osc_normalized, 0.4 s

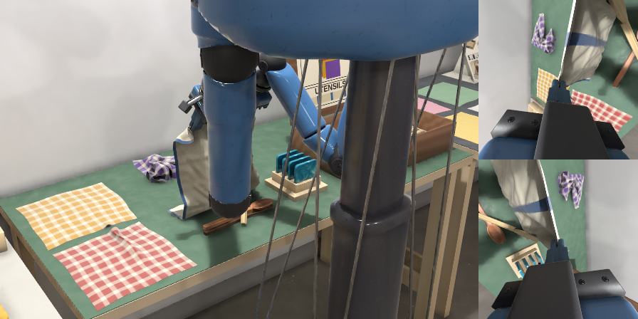R 476 -103 1085, 60 0 -80, 80 0 60, 2. L 475 57 1084, 59 0 -80, -80 0 -59, 3. Base. Camera -818 840 1678, 74 -53 -42, -59 -81 -1

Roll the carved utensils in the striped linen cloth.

[0.240, 0.001, 0.254, 0.001, -0.096, 0.002, 0.93, 0.240, 0.000, 0.256, 0.002, -0.097, -0.001, 0.93, 0.000, 0.000, 0.000]
